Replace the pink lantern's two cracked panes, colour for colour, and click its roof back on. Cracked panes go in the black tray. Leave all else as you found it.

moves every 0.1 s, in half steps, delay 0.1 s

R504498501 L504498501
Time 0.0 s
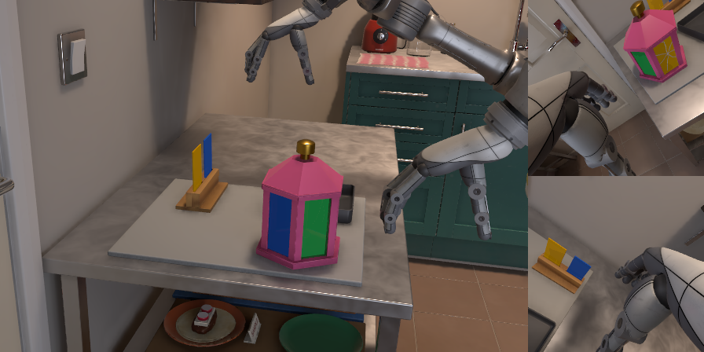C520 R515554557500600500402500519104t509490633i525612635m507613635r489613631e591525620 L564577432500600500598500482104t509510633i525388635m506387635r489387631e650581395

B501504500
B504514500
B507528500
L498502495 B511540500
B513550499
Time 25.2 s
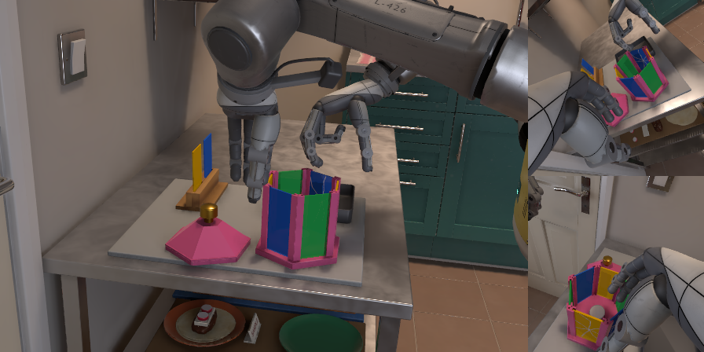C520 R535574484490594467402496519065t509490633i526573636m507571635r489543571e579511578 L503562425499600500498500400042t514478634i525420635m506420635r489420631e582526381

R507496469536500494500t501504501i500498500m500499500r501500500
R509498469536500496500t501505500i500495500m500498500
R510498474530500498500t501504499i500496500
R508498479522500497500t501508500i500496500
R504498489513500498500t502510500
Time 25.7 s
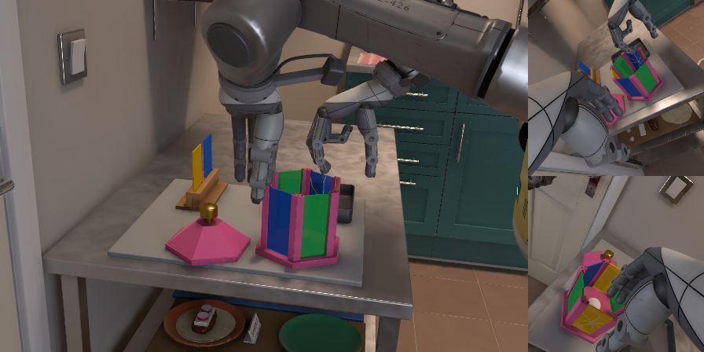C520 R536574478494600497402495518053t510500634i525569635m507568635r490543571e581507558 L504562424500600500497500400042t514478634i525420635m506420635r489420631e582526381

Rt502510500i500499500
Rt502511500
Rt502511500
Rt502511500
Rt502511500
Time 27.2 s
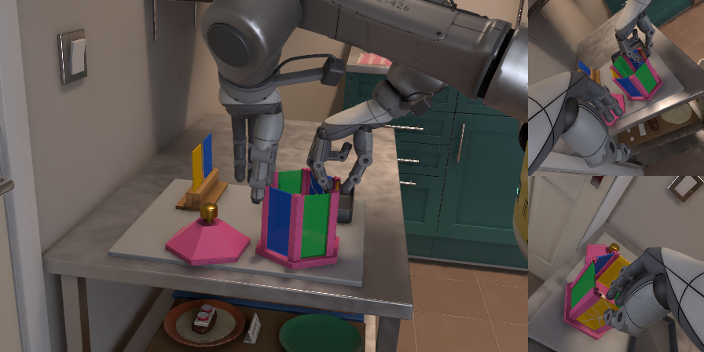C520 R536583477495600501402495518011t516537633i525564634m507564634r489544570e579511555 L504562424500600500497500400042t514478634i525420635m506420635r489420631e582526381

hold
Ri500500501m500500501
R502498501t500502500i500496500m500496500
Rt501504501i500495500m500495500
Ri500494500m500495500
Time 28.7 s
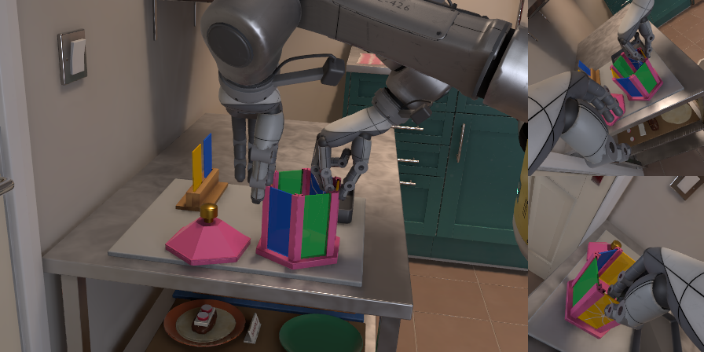C520 R536584477495600501402495518000t517543634i526556636m507557635r489544569e578511555 L504562424500600500497500400042t514478634i525420635m506420635r489420631e582526381

R504480501t503527488i495486494m498488494r500500497
R504458501t503527488r500500497
R504436501t503527488r500501497
R504426501t503527488r500501497
R501422503t503527488r500501497
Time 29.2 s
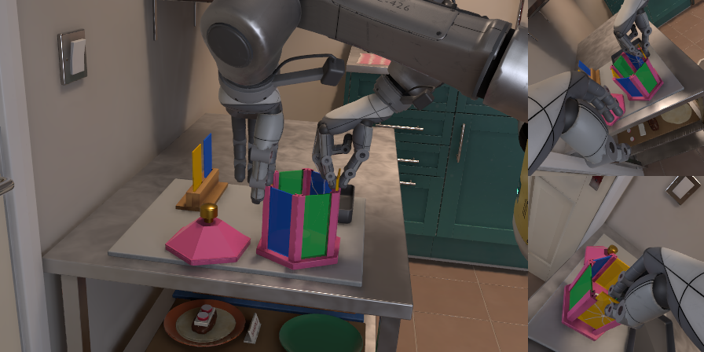C520 R536575477495600501402495518000t517543634i524557636m508556635r489544564e581507556 L504562424500600500497500400042t514478634i525420635m506420635r489420631e582526381

R502422501t503527488
R501420503t503527488r500501498
R502422505t503527488
R500436523497500490500t503527488r500502499
R494458547496500477500t503526488
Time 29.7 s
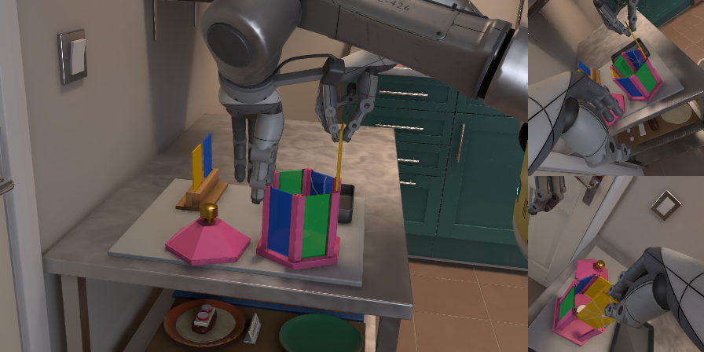C520 R536556477495600501402495518000t517543634i524557636m508556635r489546561e585501558 L504562424500600500497500400042t514478634i525420635m506420635r489420631e582526381

R487482570495500468500t503526488
R484504577494500464500t503526488
R486528580492500463500t502526488
R486548578492500463500t502526488
R488560579494500464500t502526488
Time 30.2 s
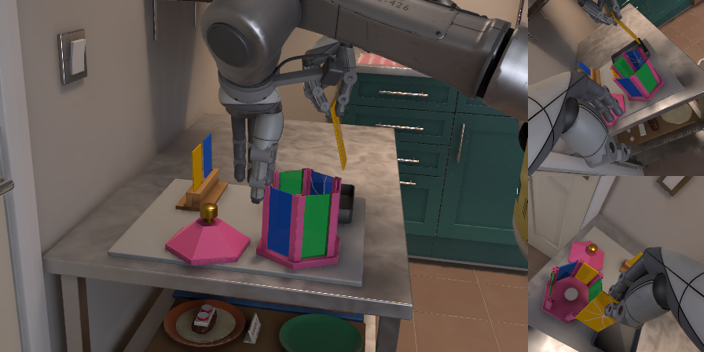C520 R534556495524597495405525518000t517543634i524557636m508556635r489547560e579511575 L504562424500600500497500400042t514478634i525420635m506420635r489420631e582526381

R488564579494500464500t502526488
R488566579494500464500t502526488
R486566578495500462500t502526488
R486566578495500462500t502526488
R488566579494500464500t502526488e482566536
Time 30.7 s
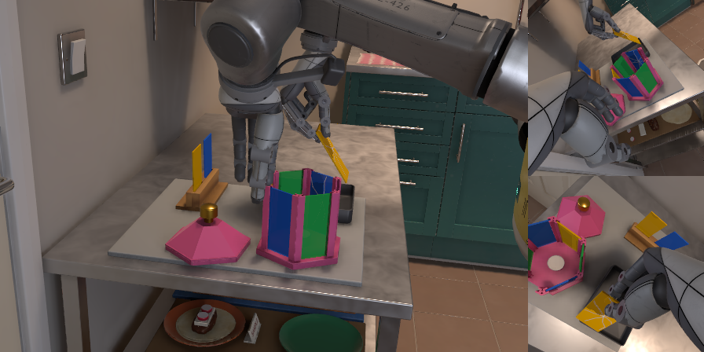C520 R531572515555583490418556515000t517543634i524557636m508556635r489547560e572529589 L504562424500600500497500400042t514478634i525420635m506420635r489420631e582526381

R490564575493500466500t502526488e485564531
R491560571493500466500t502526488e488562526
R492550557495500473500t502526488e490554516
R495536543496500482500t502526488
R498516523499498491500t502526488
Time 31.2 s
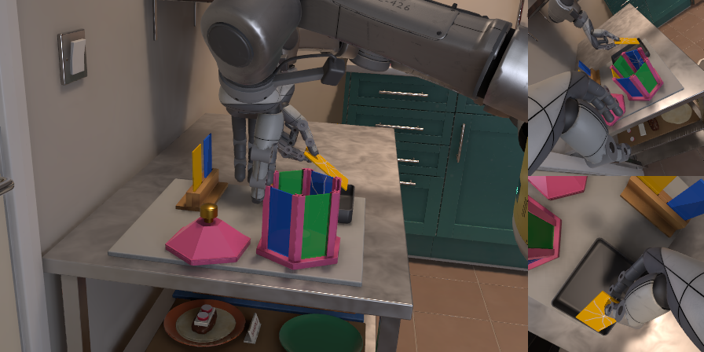C520 R529587532576564485437577512000t517543634i524557636m508556635r489547560e570542597 L504562424500600500497500400042t514478634i525420635m506420635r489420631e583526381

R501504509t502526488
Rt502526488
R504498501500500500500t502526488
Rt501526488
R503502503t501526488
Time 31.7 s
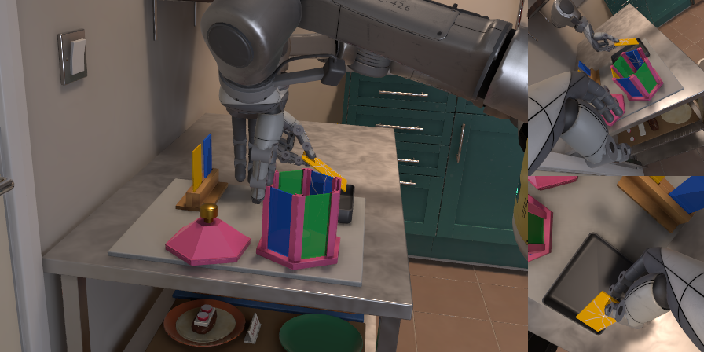C520 R529588533578562486439579511000t517543634i524557636m508556635r489547560e570543597 L504562424500600500497500400042t514478634i525420635m506420635r489420631e582526381

R502508501t501526488
R502512501t501526488
R502514501t501526488
R503514503t501526488
R503512503t501526488
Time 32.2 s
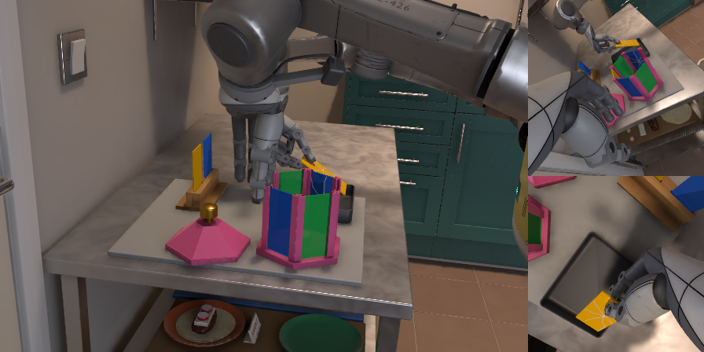C520 R529591533578562486439579511000t517543634i524557636m508556635r489547560e569545597 L504562424500600500497500400042t514478634i525420635m506420635r489420631e582526381

R501512503t501526488
R502512501t501526488
R502512501t501526488
R503512503t501522491i498487495m498490495
R503508503t500510497i500495498m499496498
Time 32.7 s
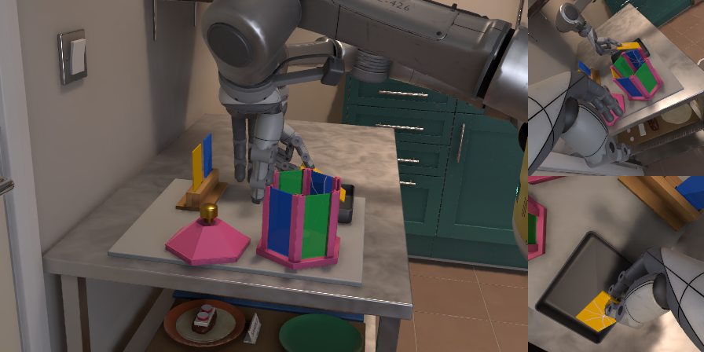C520 R528595534578562486439579511000t517543634i524557636m508556635r489547560e569547597 L504562424500600500497500400042t514478634i525420635m506420635r489420631e582526381

Rt500499500i499500500m501500500
Ri499501500m501501500
Ri499501500
Rt500500499i500501500m500501500
Rt500499499i500502499m500502499
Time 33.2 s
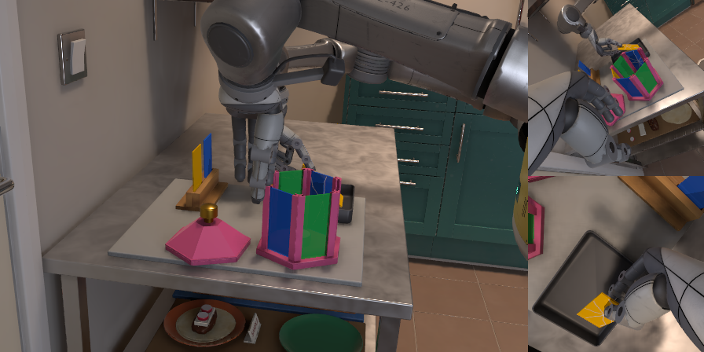C520 R528596534578562486439579511001t517541634i524559636m508558635r489547560e569547598 L504562424500600500497500400042t514478634i525420635m506420635r489420631e582526381

Rt499494499i500507499m500507499r500499502
Rt499491500i500509499m499510499r500497506
Rt499493501i501507500m499508501r500497507
Rt500498501m499503501r500498507
Rr500499505
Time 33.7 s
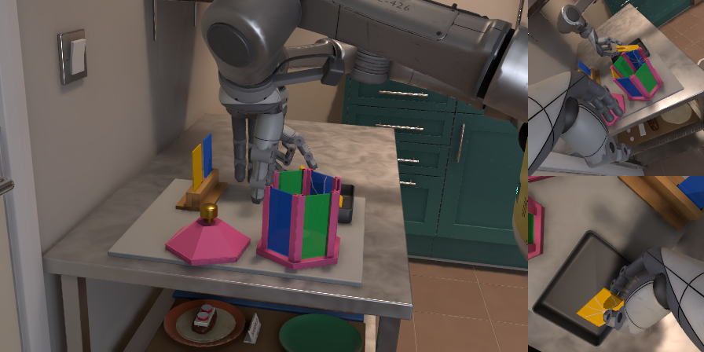C520 R528596534578562486439579511019t516533634i525567635m507568635r489544566e569547598 L504562424500600500497500400042t514478634i525420635m506420635r489420631e582526381

Rt500501500
Rr500500502
hold
R502498501
R489494502
R471486504501500503500
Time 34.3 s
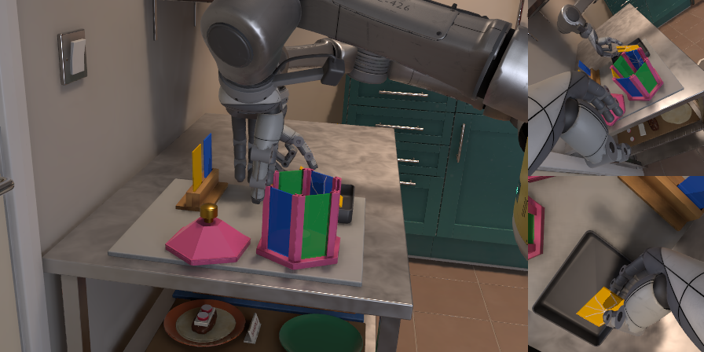C520 R528596534578562486439579511018t516534634i525568635m507568635r489543571e569547597 L504562424500600500497500400042t514478634i525420635m506420635r489420631e582526381

R455470501503500514500
R451454493503500527500
R449444488504500536500
R445448488505498538500
R441460487507498539500
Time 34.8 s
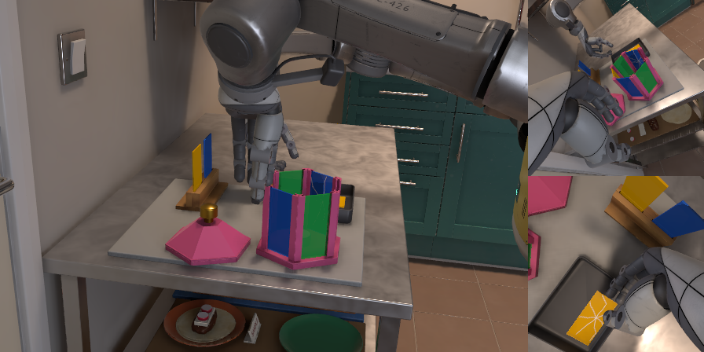C520 R515587533565575488426566513018t516534634i525568635m507568635r489544571e569539590 L504562424500600500497500400042t514478634i525420635m506420635r489420631e583526381

R442472485506498541500
R442476485506498541500
R443478488506498543500
R443478488506500543500
R443480486506500543500
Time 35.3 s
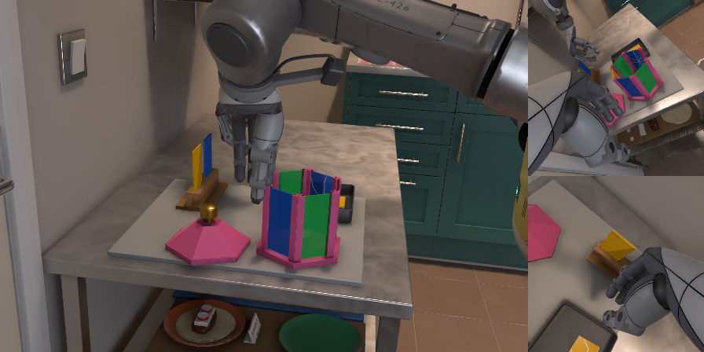C520 R500581529539592494409540514018t516534634i525568635m507568635r489544571e570533586 L504562424500600500497500400042t514478634i525420635m506420635r489420631e582526381

R442480483506498541500
R442482485506498541500
R443482486505498540500
R449484488505498538500
R459486489504498531500
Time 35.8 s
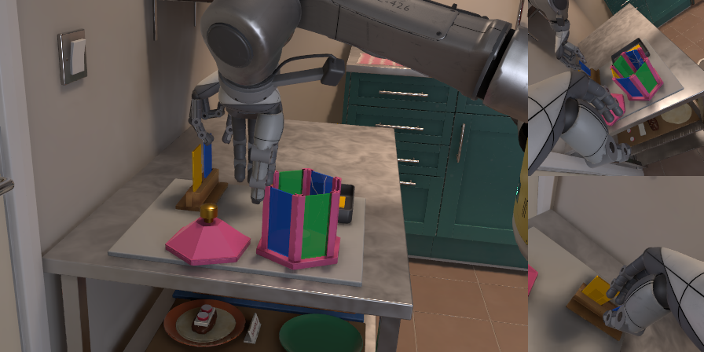C520 R483577526506600499401506514018t516534634i525568635m507568635r489544571e570529582 L504562424500600500497500400042t514478634i525420635m506420635r489420631e582526381

R471488492502500524500
R484494496501500515500
hold
R502498501
hold
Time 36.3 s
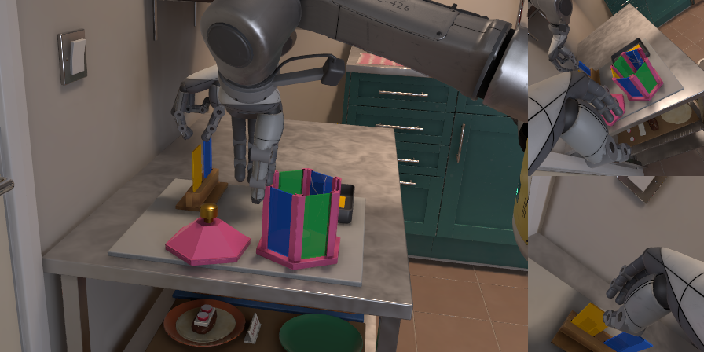C520 R474575524488599502402488513018t516534634i525568635m507568635r489544571e570528580 L504562424500600500497500400042t514478634i525420635m506420635r489420631e582526381

hold
R504516501
R504536501
R502548501
R502544501
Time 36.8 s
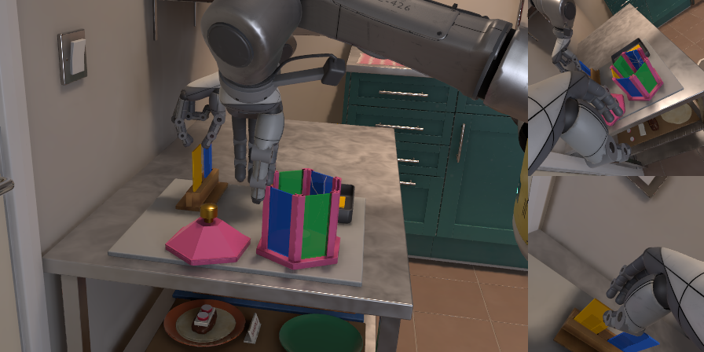C520 R474581524488599502402488513018t516534634i525568635m507568635r489544571e570530581 L504562424500600500497500400042t514478634i525420635m506420635r489420631e582526381

R504528501
R504510501
hold
Rt500501500i500499500m500499500
Rt501504500i500496500m500495500
Ri500495500
